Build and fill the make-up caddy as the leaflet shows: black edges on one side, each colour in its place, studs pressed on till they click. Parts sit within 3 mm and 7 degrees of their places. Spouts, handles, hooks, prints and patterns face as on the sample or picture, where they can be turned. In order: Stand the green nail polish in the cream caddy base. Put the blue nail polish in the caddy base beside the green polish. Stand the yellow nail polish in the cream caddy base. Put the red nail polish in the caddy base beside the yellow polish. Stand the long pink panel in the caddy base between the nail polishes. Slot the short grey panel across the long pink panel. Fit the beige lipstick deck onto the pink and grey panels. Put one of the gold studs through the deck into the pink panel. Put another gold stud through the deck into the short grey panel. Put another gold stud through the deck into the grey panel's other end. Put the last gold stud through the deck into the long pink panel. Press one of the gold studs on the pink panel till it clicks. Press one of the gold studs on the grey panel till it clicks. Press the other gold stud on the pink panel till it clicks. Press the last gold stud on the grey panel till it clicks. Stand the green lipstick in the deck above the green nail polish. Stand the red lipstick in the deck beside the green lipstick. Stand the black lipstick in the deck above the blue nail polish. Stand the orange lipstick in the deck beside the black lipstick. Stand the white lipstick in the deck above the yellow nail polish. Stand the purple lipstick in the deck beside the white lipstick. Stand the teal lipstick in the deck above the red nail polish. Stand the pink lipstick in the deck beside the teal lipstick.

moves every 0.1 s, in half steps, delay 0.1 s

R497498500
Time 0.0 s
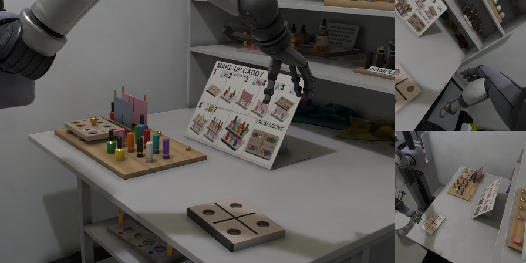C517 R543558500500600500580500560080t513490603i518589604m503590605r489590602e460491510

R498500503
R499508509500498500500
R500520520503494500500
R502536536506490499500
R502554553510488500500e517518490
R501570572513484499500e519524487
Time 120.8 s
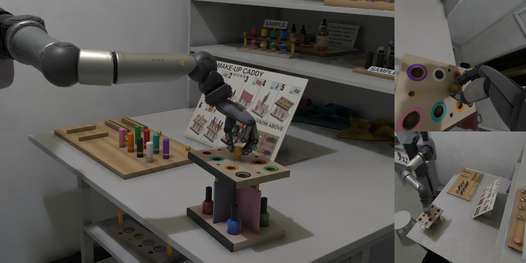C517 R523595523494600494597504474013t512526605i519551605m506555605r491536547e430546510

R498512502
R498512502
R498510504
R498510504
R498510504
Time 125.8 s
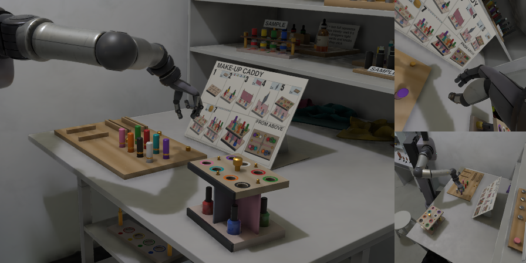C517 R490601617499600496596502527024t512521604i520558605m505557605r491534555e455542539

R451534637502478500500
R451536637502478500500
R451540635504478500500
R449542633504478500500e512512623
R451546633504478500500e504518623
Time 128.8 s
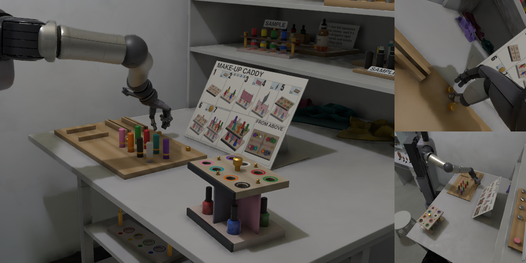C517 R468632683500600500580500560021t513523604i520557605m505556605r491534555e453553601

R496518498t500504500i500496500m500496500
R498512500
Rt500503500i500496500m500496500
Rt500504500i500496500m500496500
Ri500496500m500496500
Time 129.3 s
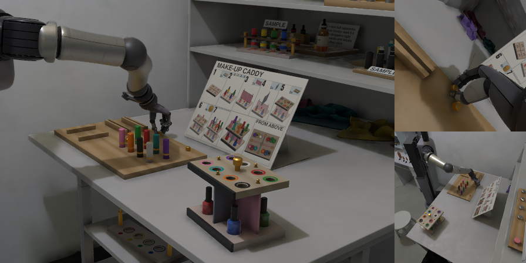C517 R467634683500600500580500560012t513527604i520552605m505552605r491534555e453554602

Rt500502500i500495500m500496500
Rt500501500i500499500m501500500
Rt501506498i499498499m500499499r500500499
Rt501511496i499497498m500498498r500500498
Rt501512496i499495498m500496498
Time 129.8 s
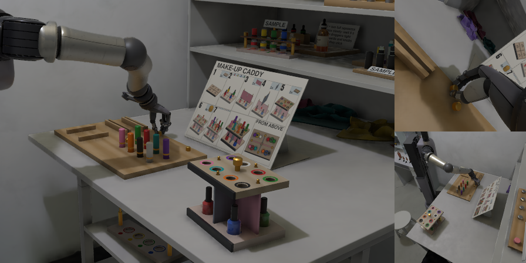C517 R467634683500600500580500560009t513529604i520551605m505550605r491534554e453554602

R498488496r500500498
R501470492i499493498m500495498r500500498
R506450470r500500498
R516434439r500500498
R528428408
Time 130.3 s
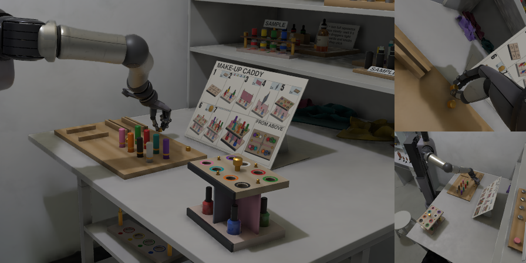C517 R469628679500600500580500560008t513529604i520551605m505550604r491534551e456550597

R534430386r500500498e543460371
R537436374500498500500
R537440370r500501498
R537442368
R537446366
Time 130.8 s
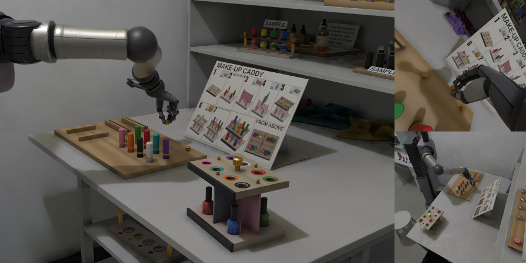C517 R477615654500600501579499561008t513529604i520551605m505550604r491534549e462543569

R539448366r500501498
R539452364498498500500e468500353
R541454364e456506357
R541456364e445510362
R541460364e434518373
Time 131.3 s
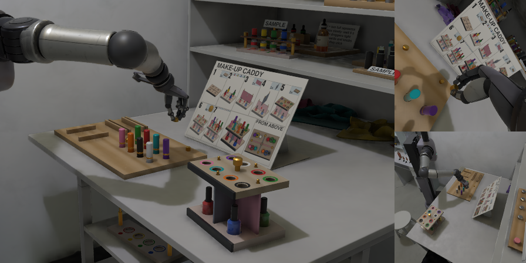C517 R485606627500600500579500562008t513529604i520551605m505550604r491535547e456543539

R541462362500498500500e426516381
R541464362
R542466360
R544470361
R544472361
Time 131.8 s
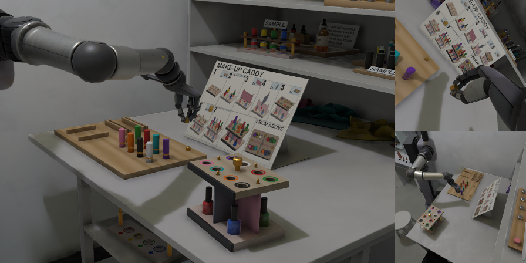C517 R494599599500600501578500562008t513529604i520551605m505550604r491535547e440547518

R544474361498498500500
R543476361
R543480361
R543484361500498500500
R544488359
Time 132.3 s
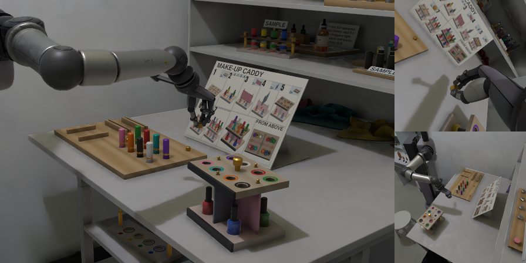C517 R503594570500600500578500563008t513529604i520551605m505550604r491535547e428548508

R546490359
R543496365e482516493
R541502374t502509498r500501500e494520500
R531512400498498498500
R518522435
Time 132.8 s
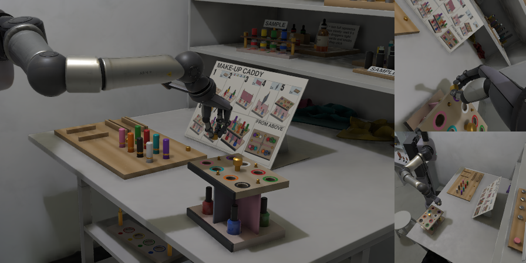C517 R512594543500600501577500563008t513529604i520551605m505549604r491536547e424551507

R508526466
R505518486
hold
hold
R500500502500500500500
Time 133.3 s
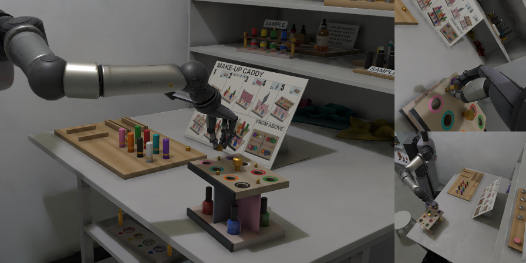C517 R513598538500600500577500564008t513529605i520551605m505549604r491536547e424552507

Rt501510496m500497499
hold
hold
hold
R498498504
R498500506
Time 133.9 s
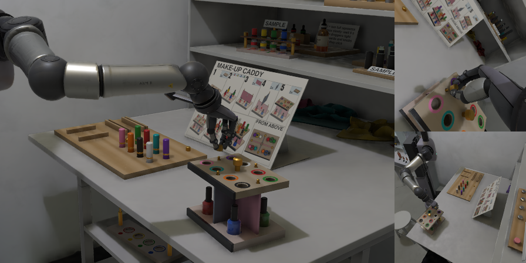C517 R513598538500600500577500564008t513529604i520551605m505549605r491536547e424552507

hold
hold
R500498504
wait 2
R500500502
R498506502502500500500
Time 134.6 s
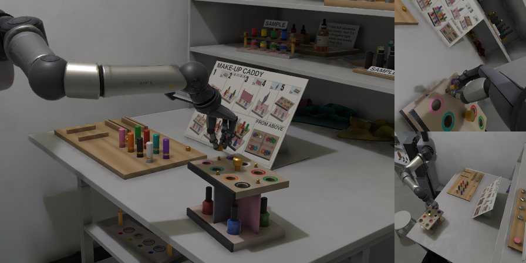C517 R513598539500600500577500564008t513529604i520551605m505549605r491536547e424552507

R498510502
R496514500
R496514500502500500500
R498514500t500509498
R498514502
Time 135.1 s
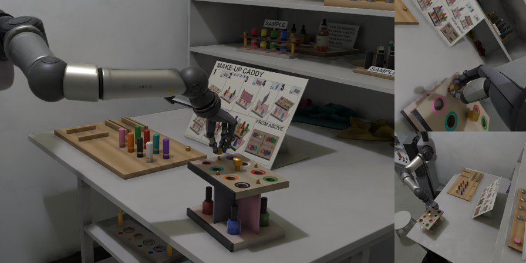C517 R513601539500600502577499564008t513529604i520551605m505549605r491536547e424553507

R498514502
R498514502
R500512502
hold
hold
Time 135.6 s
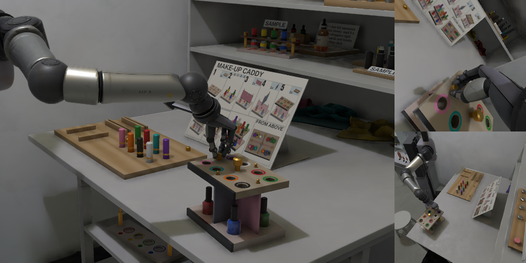C517 R513603539500600502577499564008t513529604i520551605m505549605r491536547e424554507

hold
hold
hold
R498502502
hold
hold
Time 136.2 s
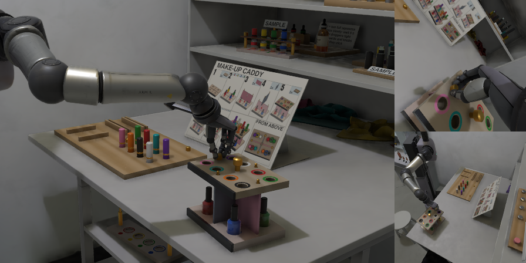C517 R513603539500600502577499564008t512529604i520551605m505549605r491536547e424554507

Ri499495498
R500500502t501504499i500498500m500499500
Rt500499500i500501500m500501500
Rt500498500i500502500m500502500
Rt500497500i500503500m500503500
Rt500496500i500504500m500504500
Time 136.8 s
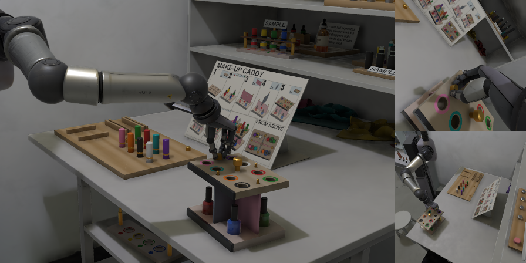C517 R513604538500600502577499564012t512527605i520552605m505551605r491536547e424554507

Rt500495500i500505500m500505500r500499503
Ri500503500r500498505
Rr500498506
R498496502r500499505
Rr500499504
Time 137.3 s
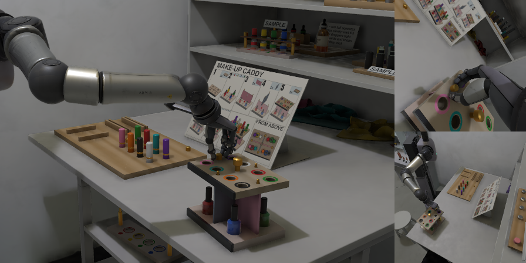C517 R513604539500600502577499564022t512522605i520557605m505556605r491534552e424554507

R498496502
hold
hold
hold
R498482504
R497468510t500499500i500501500m500501500
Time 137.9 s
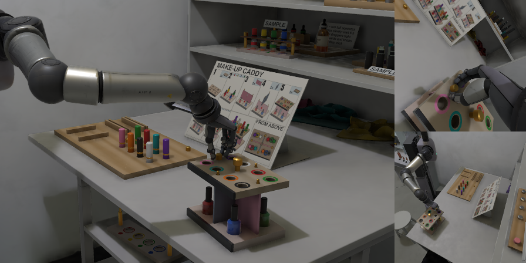C517 R513603538500600502577499564022t512522605i520557605m505556605r491533555e424554507

R488460533
R480462561500498500500e494488496
R468474592e498492498
R460484616500496500500
R455494631
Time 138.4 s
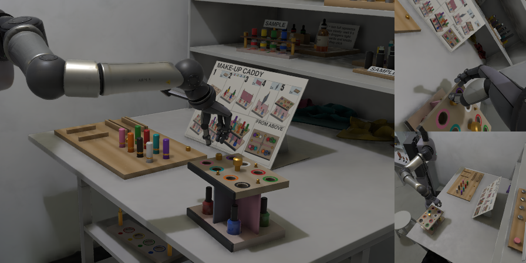C517 R509597551500600502576499565024t512521605i520558605m505557605r491533555e423551507

R453498637500496500500
R451504639500496500500
R451506639500496500500
R451510639500496500500
R451514637500496500500
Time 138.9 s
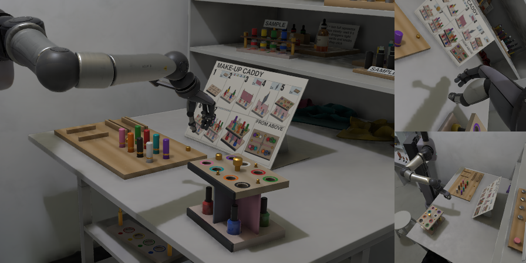C517 R500597578500600501575499567024t512521605i520558605m505557605r491533555e430548510

R451516637500496500500
R451518637500496500500
R451522637
R453524637500496500500
R453526635
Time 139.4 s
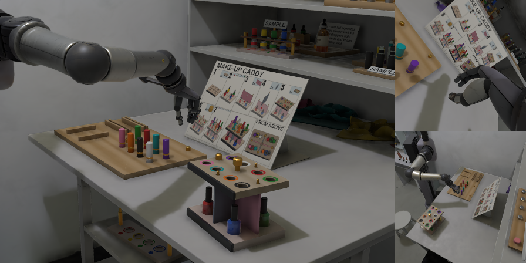C517 R491601603500600500573500568024t512521605i520558605m505557605r491533555e440546518

R453528633500496500500
R453532633
R453534633500496500500
R453538633
R453540631500496500500
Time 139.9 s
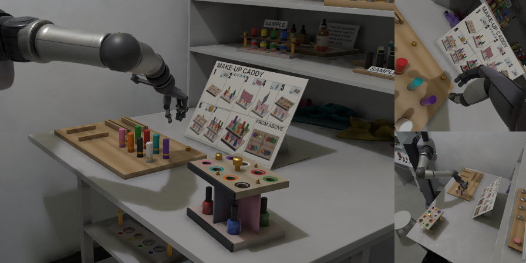C517 R482608630500600500571500570024t512521605i520558605m505557605r491533555e455544539

R451542629
R451544629500496500500
R453548629
R453550627500496498500
R456554619
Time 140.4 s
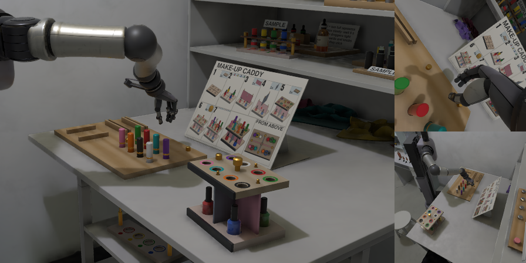C517 R472618659500600499569501572024t512521605i520558605m505557605r491533555e462543573

R459556607502496498500
R469552578
R481546547
R491530521
R495516508500500500500
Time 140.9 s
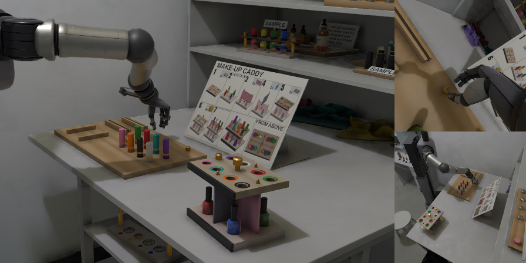C517 R467628674500600500568500573024t512521605i520558605m505557605r491533555e459547590

hold
R498502500
hold
hold
hold
hold
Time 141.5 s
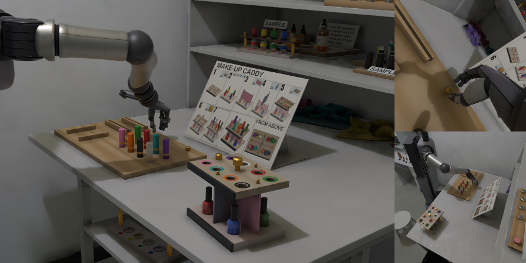C517 R467629674500600500568500573024t512521605i520558605m505557605r491533555e458548591

hold
R496498498
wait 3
R496508498
R494518496t500501500i500499500
R494524496t501506499i499497499m500498500e498520500
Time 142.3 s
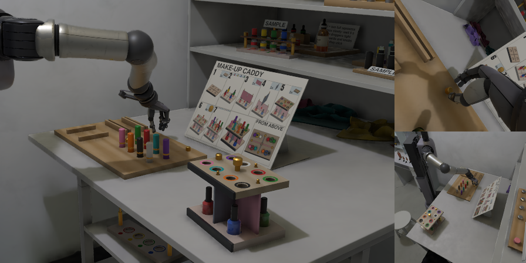C517 R466631674500600500568500573024t512521605i520558605m505557605r491533555e458548591

R496524498t500504500i500496500m500497500
R498518500t500505500i500495500m500496500
R498510502m500496500
Rt500504500i500495500m500496500
R498502500t500504500i500495500m500496500
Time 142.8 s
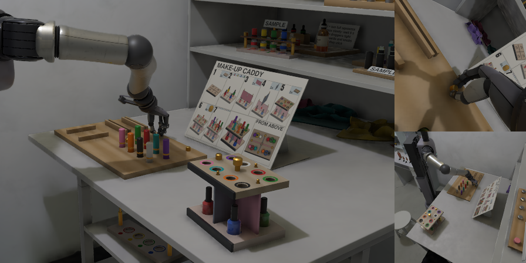C517 R466634674500600500568500573013t512527604i520552605m505552605r491533555e458551592

Rt500502500i500495500m500496500
Rt500502499i499499499m500500499
Rt501507498i499498499m500498499r500500499
Rt501512496i499497498m500497498r500500497
Rt501512496i499495498m500496498
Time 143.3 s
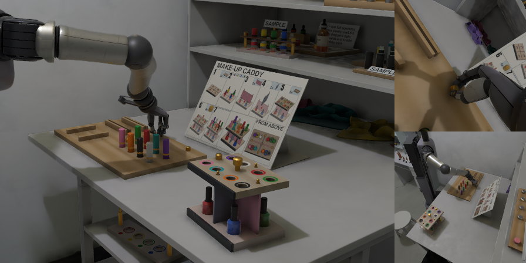C517 R466634674500600500568500573010t513528604i520550605m505551605r491533554e457551592

Ri499494498m499495498
R498490496t501510497r500500498
R501472490500502500500r500500498
R508454468500508500500r500500498
R516438437500518500500r500501498
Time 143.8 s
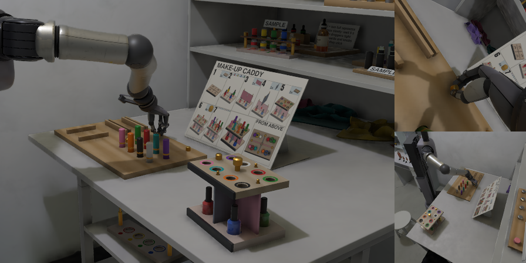C517 R467631672500600500569500572008t512529604i520550605m505551605r491534551e458549590

R526434406500526500500
R532434382500532500500r500501498
R535438372500536500500
R535440366500538500500
R533444366500538500500r500501498
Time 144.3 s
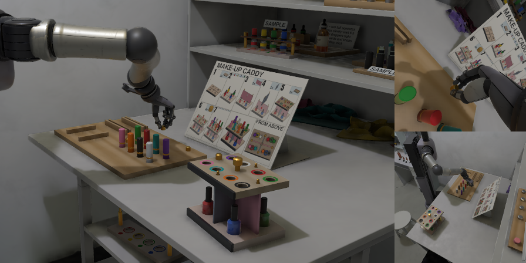C517 R473619650500600500583500556008t512529604i520550605m505551605r491535548e462543568

R535446364500538500500
R535450364500538500500
R537452362498538500500
R537454362498538500500
R537456362498538500500
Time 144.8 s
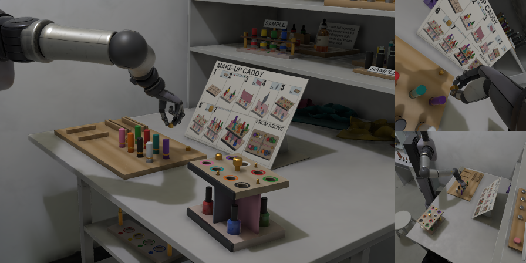C517 R481608622500600501595500532008t512529604i520550605m505551605r491536547e456544541

R535460362500538500500e437512392
R537462362500540500500e431514399
R538464360498540500500e428510409
R540464360498540500500
R540468358498540500500
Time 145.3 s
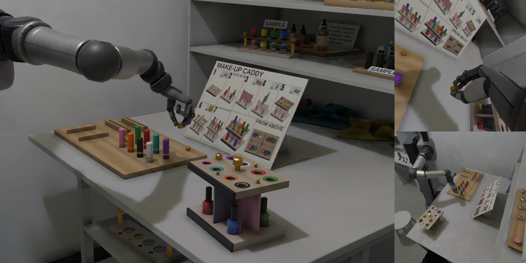C517 R489601594500600500600500505008t512529604i520550605m505551605r491536547e443547520

R540472358500540500500
R540474358500540500500
R540476358500540500500
R540478358498540500500
R540480358498540500500
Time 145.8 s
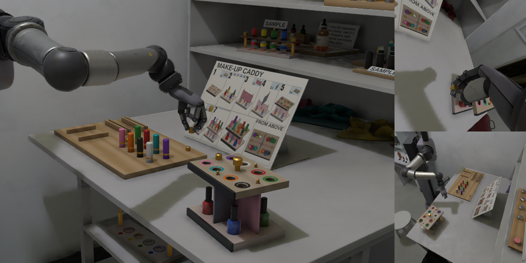C517 R497596567500600501598500480008t512529604i520550605m505551605r491536547e431548511

R540484358498540500500
R540488356500540500500
R540492356500540500500
R540492356500540500500
R539498362498538500500
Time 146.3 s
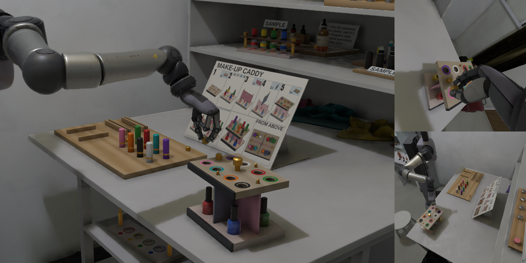C517 R506593535500600501587501451008t512529604i520550605m505551605r491536547e421549505

R537504370498538500500
R529514396498530500500t500510497m501496499r500501500
R519524433498520498500
R508524466
R503518486
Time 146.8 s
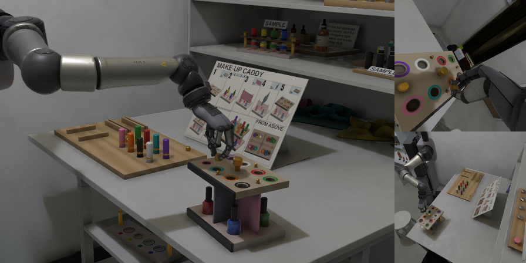C517 R512596516500600500576500435009t511529604i520550605m506552605r491536547e421549505

R500508496500502500500
R500504500m499494497
hold
hold
hold
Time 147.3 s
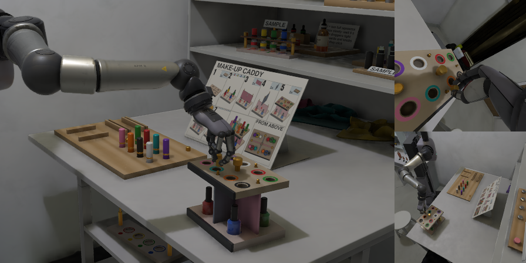C517 R512598515500600500576500435008t511529604i520549605m505551605r491537547e422549505

hold
hold
R500498504
R500498506t503510497m500495498
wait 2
Rt502508498i499496499
Rt501506498m500497499
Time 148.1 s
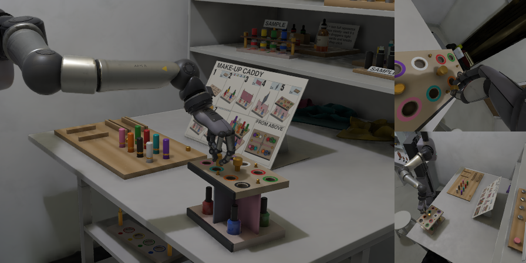C517 R512598515500600500576500435009t512529604i520550605m505551605r491537547e422549506

hold
hold
R498502504498500500500t501507498i499496499
R498508504496500502500
R496512504494500502500
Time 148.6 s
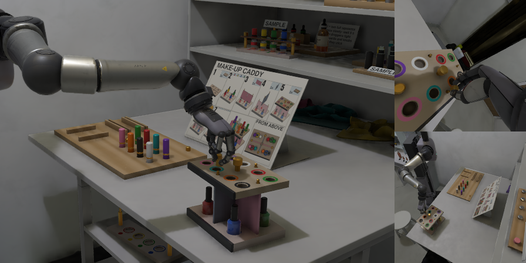C517 R512598515500600500576500435009t512529604i520550605m505551605r491537547e422549506

R496514504
R496514504
R498512504496500500500
R498512504
R498514504
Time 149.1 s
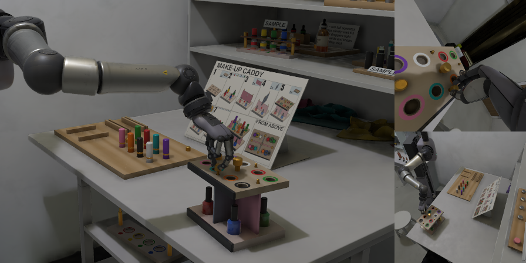C517 R511601515499600497576498435009t512529604i520550605m505551605r491537547e422549506

R498514504
R500510502
hold
hold
hold
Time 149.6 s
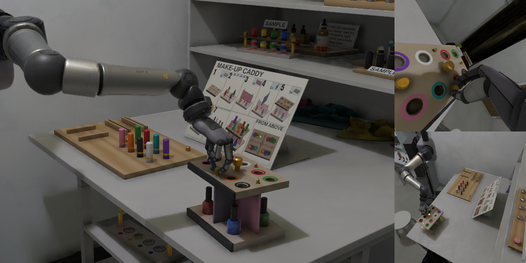C517 R511603516499600497576498435009t512529604i520550605m505551605r491537547e423549506

Rt500505499i499498499m500498499
R500498502t500501500i500499500m500499500
Rt500499500i500501500m500501500
Rt500498500i500503500m500503500
Rt501497500i500504500m500504500
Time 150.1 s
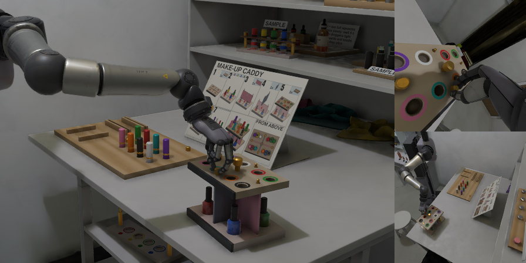C517 R511603516499600497576498435012t512527604i520551605m505552605r491537547e423549506

Rt501496500i500505500m500505500
Ri500505500m500503500r500499502
Ri500503500r500498505
R498488504r500498505
R498468504t500499500r500498505e500502500
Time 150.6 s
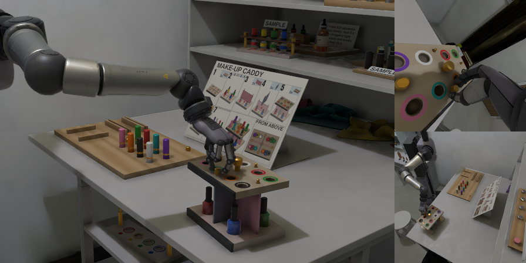C517 R512603516499600497576498435021t513523604i520556605m505556605r491535551e423549506

R495450518500496502500t500498500i500501500m500501500r500499504
R491440540500488502500
R485446573498478502500r500500502
R477458605498468502500
R473472628496460502500
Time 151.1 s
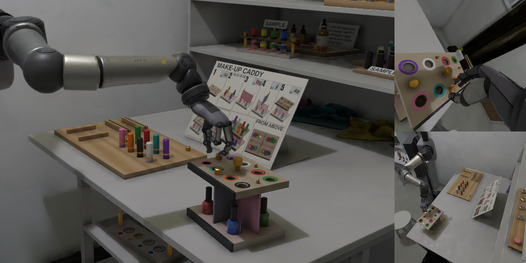C517 R510593525499600496582499442023t512521604i520557605m505557605r491534555e423548506

R470482640496456502500
R466490644496454504500
R464496646496454504500
R460500646496454504500
R456502643496454502500
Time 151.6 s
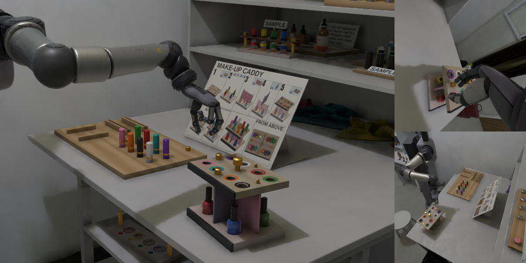C517 R503591553499600492596499471023t512521604i520557605m505557605r491534555e428546509

R450506643496456502500
R448508641496456502500
R445510639496456502500
R443512638496454500500
R441514636496454500500
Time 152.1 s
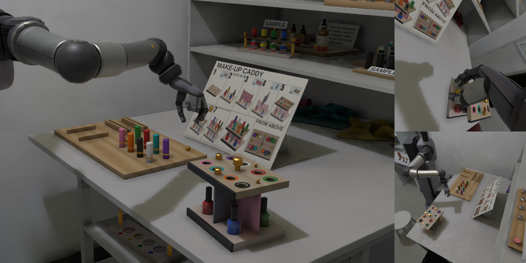C517 R493593581501599489600499502023t512521604i520557605m505557605r491534555e439545516

R437518634496456500500
R433520632496456500500
R429524630496456500500
R427526627496456500500
R425528627496458500500
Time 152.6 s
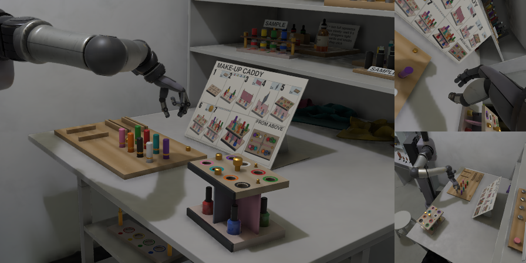C517 R482597605505599487596499530023t512521604i520557605m505557605r491534555e449544527

R423528625496458500500
R422530623498458500500
R418534619498458498500
R416536617498458498500
R412540614496460498500
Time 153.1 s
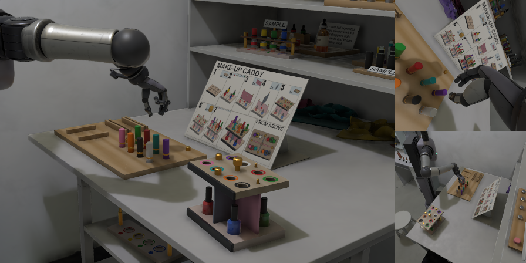C517 R467603630510599486583500556023t512521604i520557605m505557605r491534555e459542548

R410540612496460498500
R410544610498460498500e501518626
R413548608498460498500e494524620
R419562599498464498500e486532611
R432580582498470498500e479540601
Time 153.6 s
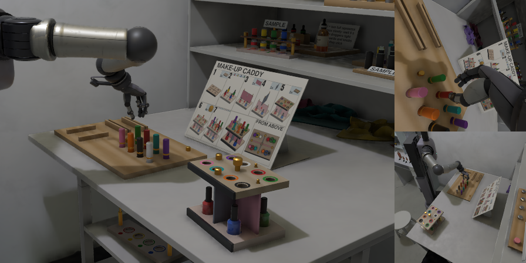C517 R448614655516598487562500578023t512521604i520557605m505557605r491534555e461545579

R450588557500480498500
R470582532
R485560515502494500500
R494536506
hold
